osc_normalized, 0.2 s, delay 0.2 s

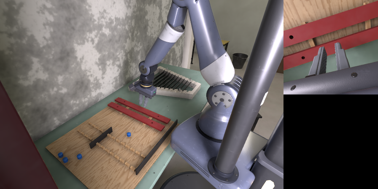R 425 109 104, 15 5 -99, 94 31 16, 20. Base. Camera -171 535 615, 70 -49 -53, -59 -81 -3

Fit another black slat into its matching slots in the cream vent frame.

[-0.015, 0.306, 0.009, -0.012, 0.047, -0.002, 0.64, 0.000, 0.000, 0.000]
